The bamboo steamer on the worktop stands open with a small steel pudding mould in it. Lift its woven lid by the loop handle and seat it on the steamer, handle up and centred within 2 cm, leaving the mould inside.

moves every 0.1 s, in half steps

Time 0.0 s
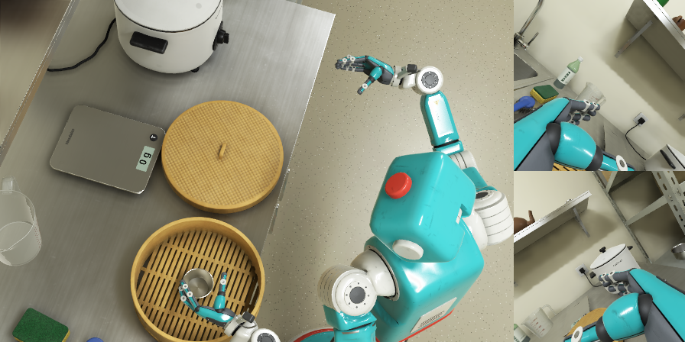C564 R576874480415498448448497585063t510492581i514569582m503570583r492570580l481569568e634893436 L504881372479488597598492520063t510508581i514431582m503430583r492430580l481431568e575885314

R501498497 L501500497
Lm500501500
Li499500500m500513499r500507501l500501501
Li497500500m500529490r500528496l501516505
Li497500500m501536475r501541478l504536497
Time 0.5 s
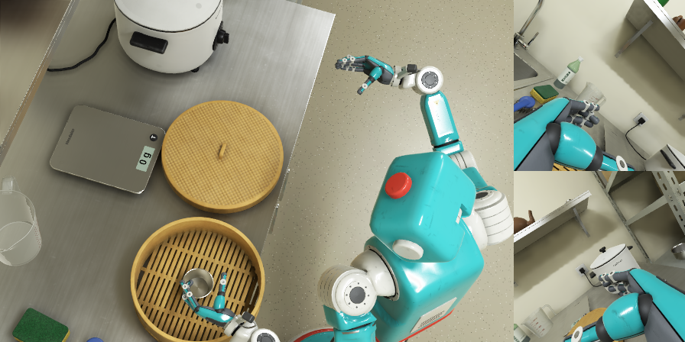C564 R576874480414498448448497586063t510492581i514569582m503570583r492570580l481569568e634893436 L504881372479488597598492520056t510508581i512431582m502453577r492450579l482442572e575885314

Li497500500m502526472r502533465l505540478
Lm501511480r501514472l503524470
Ll501507478
Lm500501496l500499490
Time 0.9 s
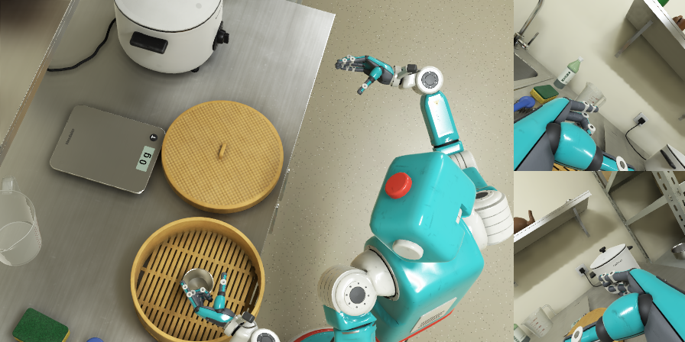C564 R576874480414498448448497586063t510492581i514569582m503570583r492570580l481569568e634893436 L504881372479488597598492520047t510508581i510431582m504471552r493474547l486475543e575885314

Lt500499500i500501500m500500497r500500498
L503500503499506496500l500499498
L503502514495514493500t500498501i500502501
L501504525492522490500r500500499l500500499
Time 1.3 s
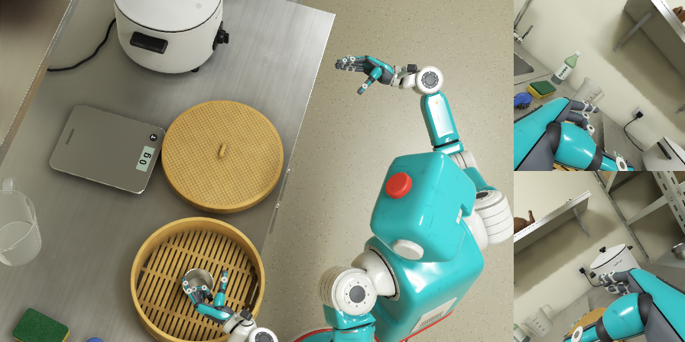C564 R576874480415498448448497585063t510492581i514569582m503570583r492570580l481569568e634893436 L505881374486491599598489513045t510506582i510432582m504471549r493474545l486474540e572883312

L501506534487526488500t500498501i500502501r500500499
L503508542485530489500t500494501i500507501r500500499e433460483
L506510549486530491500t501481502i501519502m500500498r500500498l501500499e434476496
R504500499 L507510555484530493500t500492501i500507501m500500499r500500499e432490507
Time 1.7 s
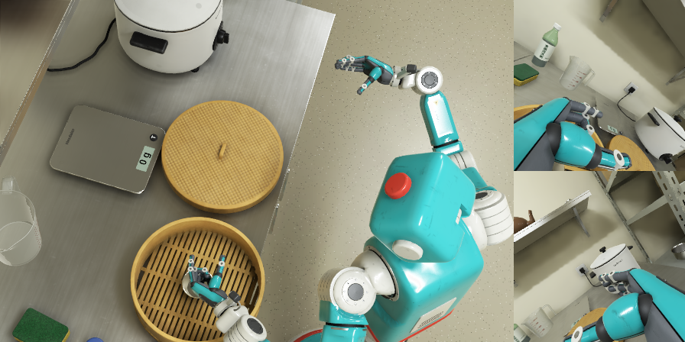C564 R576874480415498448448497585063t510492581i514569582m503570583r492570580l481569568e634893436 L506883384508502600598482493026t510495584i510445584m504471548r493474543l486474539e559876309

L507510562481530497500t501476498i502523498m500500498r500500498l500500499e436512519
L509512567480528499500t500502499i500498499m500500501r500499500l500500501e442536533
L509512572482526503500t500489498i500510498m500500499r500500499l500500499e441540542
L511512577479526506500t500497499i500502499m501500500e432528551
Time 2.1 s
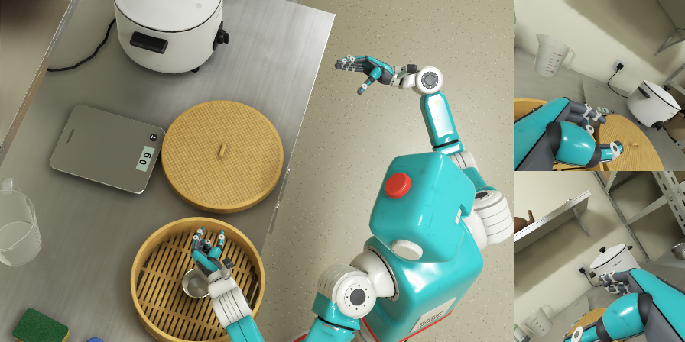C564 R576874480414498448448497586063t510492581i514569582m503570583r492570580l481569568e634894436 L508887400528516595595480475012t510485583i511454583m504471548r493473542l486474538e546881315

L511514582478524509500t500498499i500501499m500500501r501500500l501500500
L512514585477522513500t499512500i499488500r500500501l500500501
L510516586476520516500i499487500
L510518584475516518500t500510500
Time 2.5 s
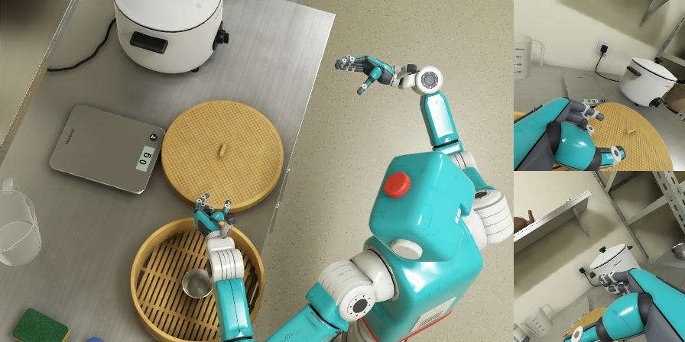C564 R576874480414498448448497586063t510492581i514569582m503570583r492570580l481569568e634894436 L510891418540536584592483464025t510493583i510445583m504471549r493474543l486474539e530882329

L508520581476512520500t500502500i500499500
L507524577476508522500t500501500i500499500
L505526573475506525500t500499500i500501500
L508530570475504525500t500496500i500504500
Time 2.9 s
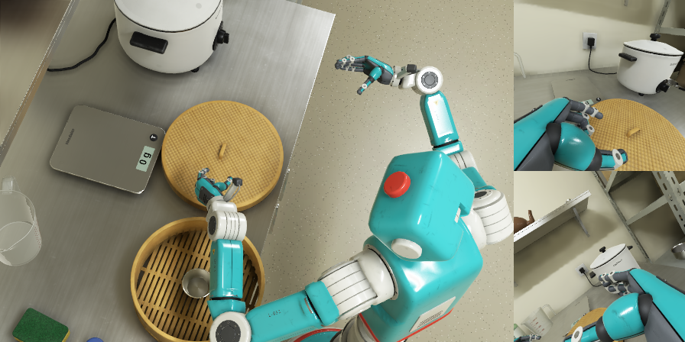C564 R576874480415498448448497586063t510492581i514569582m503570583r492570580l481569568e634894436 L510898435536557574592492461026t510494582i510444583m504471549r493474543l486474539e521884346

L509534567475502523500t501484498i501516498m500500499r500500499l500500499
L510538563475500523500t501493499i501508499m500500499r500499500l501500500
L509542561475500523500t500505500i500494500m500500501r500500501
L509542555476498520500m500500501r500500501l500500501
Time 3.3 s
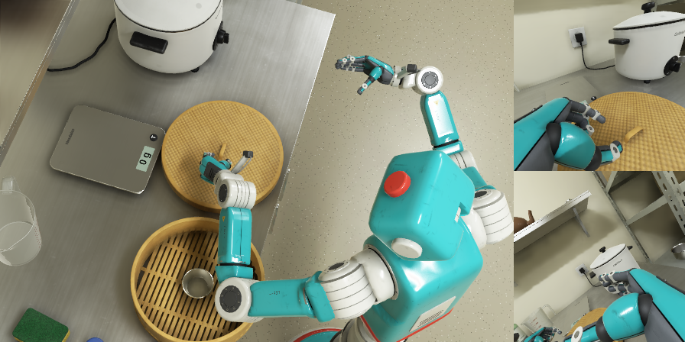C564 R576874480414498448448497586063t510492581i514569582m503570583r492570580l481569568e634894436 L511907448525576561592500462019t510489582i510449583m504471549r493473543l486474539e524890365

L510538548477496518500
L508530536484496515500
L506522521495496509500
L504512509500496504500
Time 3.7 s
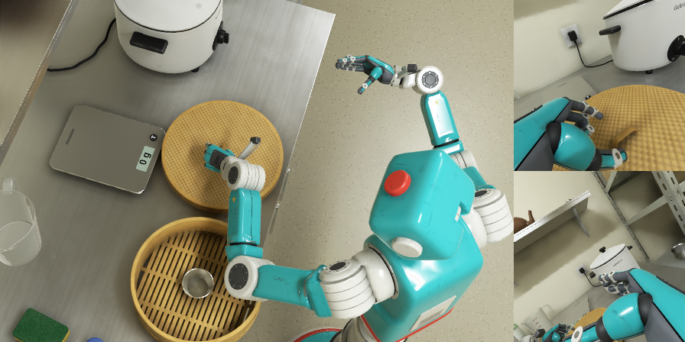C564 R577874480415498448448497585063t510492581i514569582m503570583r492570580l481569568e634894436 L512914455516583554593505464026t510494582i510444583m504471549r493473544l486474539e528892376

L503504501
hold
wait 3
L502498495
hold
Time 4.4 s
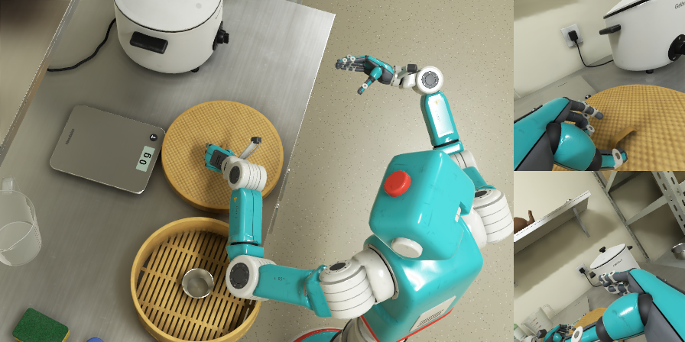C564 R577874480415498448448497585063t510492581i514569582m503570583r492570580l481569568e634894436 L512914455515583554594505465026t510494582i510444583m504471549r493473544l486474539e529892376

hold
Lt500499500i500501500
L502500499500498500500t500496500i500505500
L503504501500494500500t500495500
L506506504499494498500i500505500
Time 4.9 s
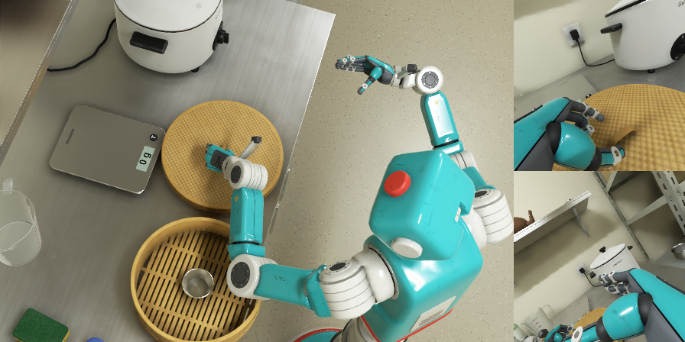C564 R577874480415498448448497585063t510492581i514569582m503570583r492570580l481569568e634894436 L512915456514583554594505467020t510490582i510449583m504471549r493473544l486474539e529892377

L506506504499494498500t500497500i500504500
L506506504500492500500i500501500
L504508505500492500500
L504508505500494500500
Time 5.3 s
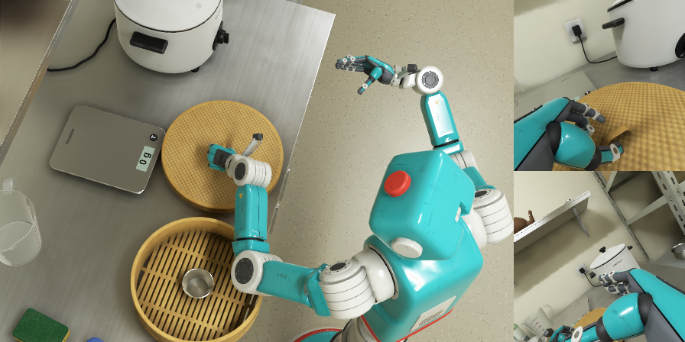C564 R577874480415498448448497585063t510492581i514569582m503570583r492570580l481569568e634894436 L513917458512583554596504472017t510488582i510451583m504471549r493473544l486474539e531893379

L504506505502494499500
L505506502
L503508501
L503508501
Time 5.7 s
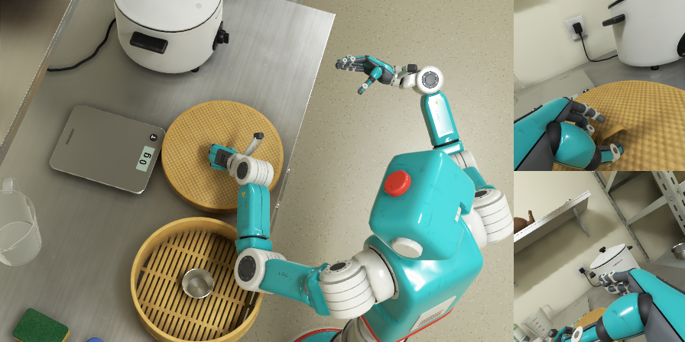C564 R577874480415498448448497585063t510492581i514569582m503570583r492570580l481569568e634894436 L514919459511583555597504474017t510488582i510450583m504471549r493473544l486474539e533894380

L503508503
L503508501
L502510499
L501510497
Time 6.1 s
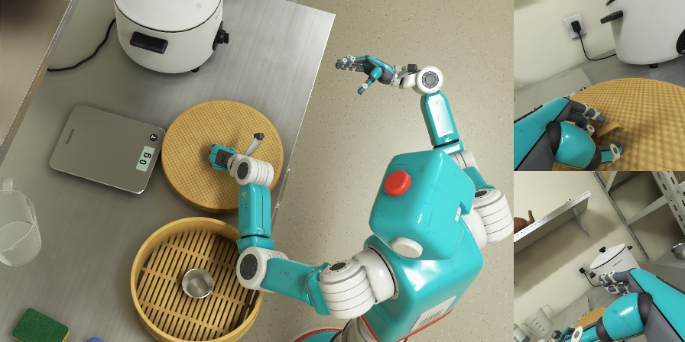C564 R577874480415498448448497585063t510492581i514569582m503570583r492570580l481569568e634894436 L514921460511583555597504474017t510488582i510450583m504471549r493473544l486474539e534894381

L500510496
L501498497
hold
hold
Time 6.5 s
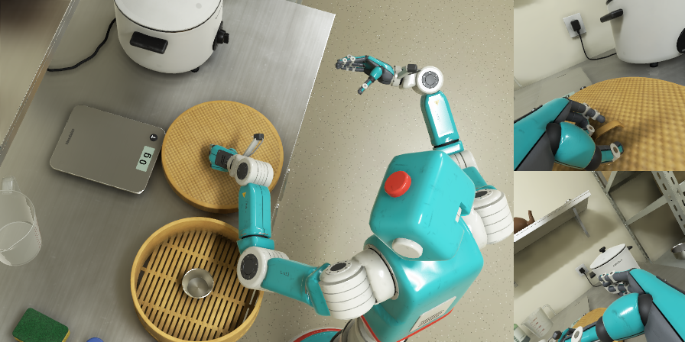C564 R577874480415498448448497585063t510492581i514569582m503570583r492570580l481569568e634894436 L514921460511583555597504474017t510488582i510450583m504471549r493473544l486474539e534894381

hold
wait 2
Lt500499500i500501500
Lt500495500i500505500
hold
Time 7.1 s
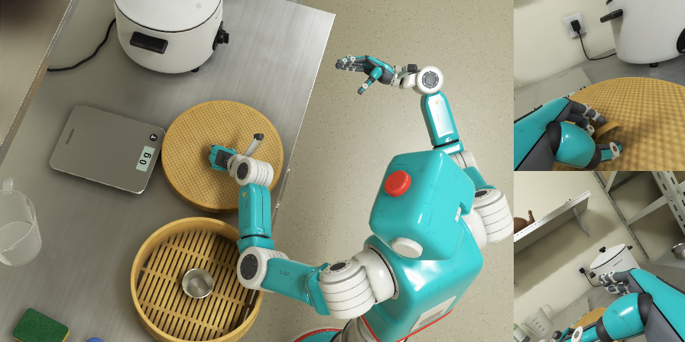C564 R577874480415498448448497585063t510492581i514569582m503570583r492570580l481569568e634894436 L514921460511583555597504474013t510485582i510453583m504471549r493473544l486474539e534894381

Lt500494500i500505500
Lt500495500i500505500
Lt499495500i500505500
Lt499495500i500506500
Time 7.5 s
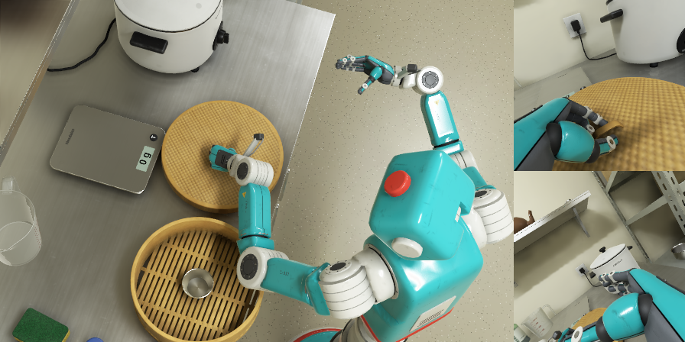C564 R577874480415498448448497585063t510492581i514569582m503570583r492570580l481569568e634894436 L514921460511583555597504474004t510479582i510459583m504471549r493473544l486474539e534894381

Lt500494500i501506500
Lt500494500i500501500
Lt500494499
Lt500494498i501508498
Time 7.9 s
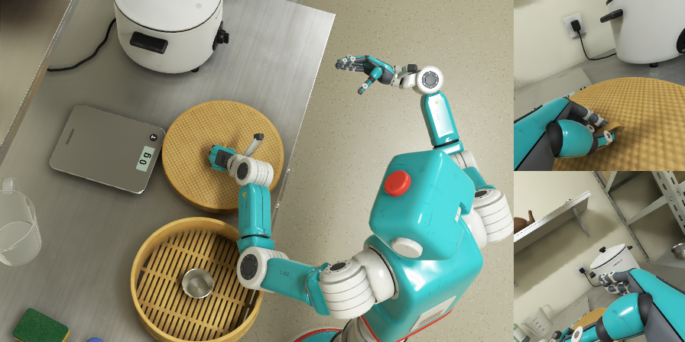C564 R577874480415498448448497585063t510492581i514569582m503570583r492570580l481569568e634894436 L514921460511583555597504474000t510474583i510460584m504471549r493473544l486474539e534894381

Lt501493497i502513496m500500498r500500498l500500498
Lt501495498i502512496
Lt501494498i502509497m500500498r500500498l501500498
Li501507498m500500498r500500498l501500498
Lm500500498
Lr500499499
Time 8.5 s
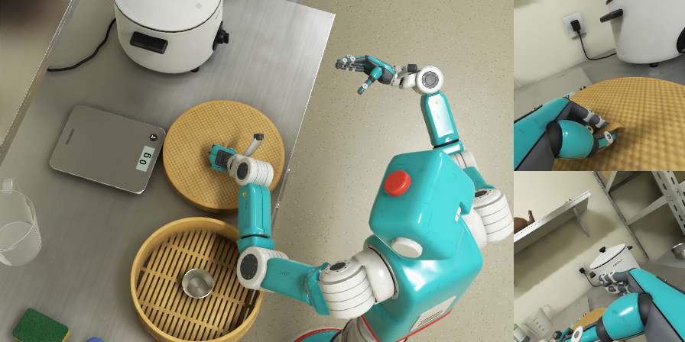C564 R577874480415498448448497585063t510492581i514569582m503570583r492570580l481569568e634894436 L514921460511583555597504474000t510475582i511463583m504471545r494473540l486474536e534894381

hold
L500492496
L500484496
L503470497
L503456497
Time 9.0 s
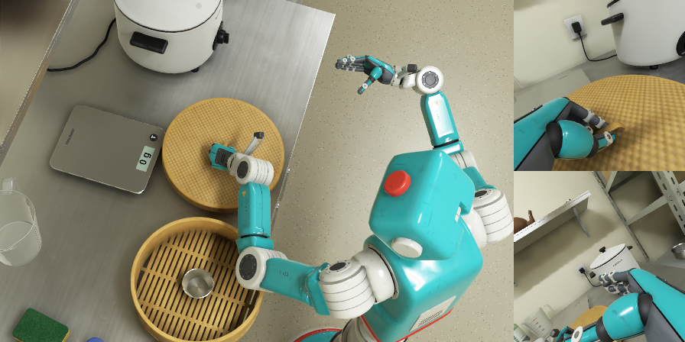C564 R577874480415498448448497585063t510492581i514569582m503570583r492570580l481569568e634894436 L514918460511583555597504474000t510475582i511463583m504471545r494473540l486474536e533894381

L500438496
L500424496
L500412483
L497408465t501491497i501508497
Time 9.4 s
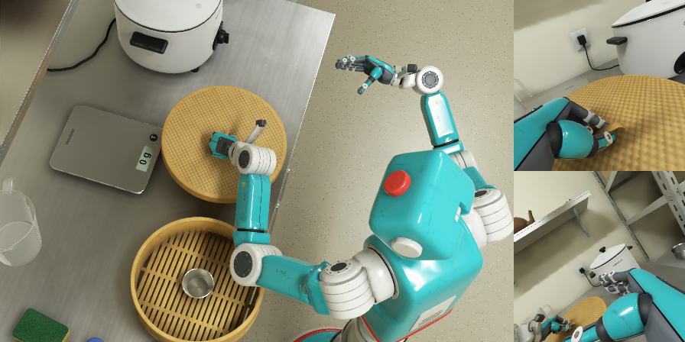C564 R577874480415498448448497585063t510492581i514569582m503570583r492570580l481569568e634894436 L514903458511583555597504474000t510475582i511463583m504471545r494473540l486474536e530890382

L493422438t501490497i501509497m500500499r500500499l500499500
L488446415i502509497l500499499e465486443
L486470398501498502500m500500499e466490419
L485488390i502510496m500500499r500500499e475490403
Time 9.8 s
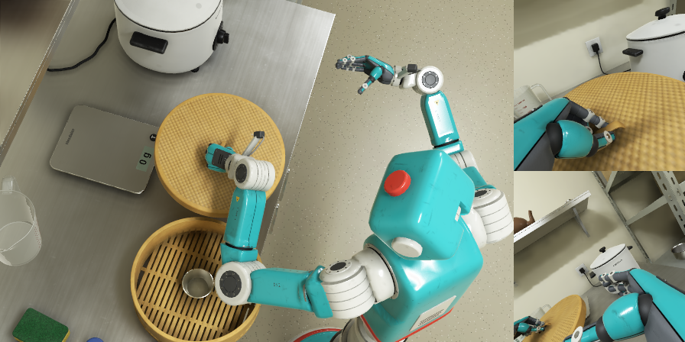C564 R577874480415498448448497585063t510492581i514569582m503570583r492570580l481569568e634894436 L511890442510582556597505475000t510474582i511463583m504471544r494473539l486473535e523887370

L485498390e481482391
L485500390e489468384
L486500394e507472388
L489498401t503490497i500509497e529494405
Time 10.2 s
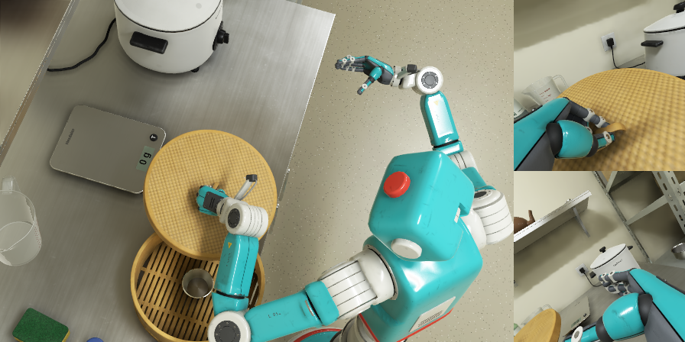C564 R576874480415498448448497585063t510492581i514569582m503570583r492570580l481569568e634894436 L508890419510582556597505475000t509474582i512464583m504471544r494473539l486473535e521882344

L489498401e552518419
L487498396
L484500394498498501500
L485504401
